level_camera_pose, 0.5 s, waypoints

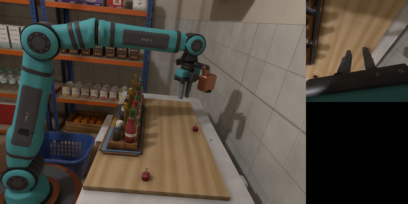R 168 303 810, 0 100 1, 80 0 60, 28. Camera 472, 4 39 92, 100 -9 0
R542576452500600501580500560028

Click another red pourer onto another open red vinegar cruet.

R560596442500600500597500523028
